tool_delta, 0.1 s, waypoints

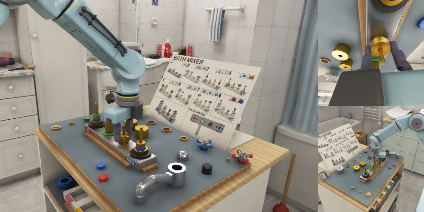R -80 304 682, 0 100 0, -55 0 -83, 39. Base. Camera 1179, 1 30 95, 100 -4 0

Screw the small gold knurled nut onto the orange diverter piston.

R510502500500500555461 B501500500
